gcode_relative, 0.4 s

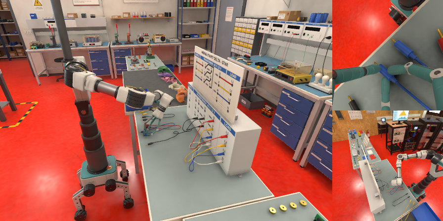R 416 -226 814, -59 -17 -79, 76 21 -61, 15, tips 0 -21 200, 11 1 196, -10 1 196. Base. Camera 252 -1352 1619, 24 85 -48, 96 -27 -1

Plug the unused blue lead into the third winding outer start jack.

G91 G1 X0.0 Y0.1 Z-0.3 A0.0 B0.0 C0.0 S20.0
M100 (index) -8.6 -8.9 -6.7
M100 (middle) 7.3 -7.8 -6.8
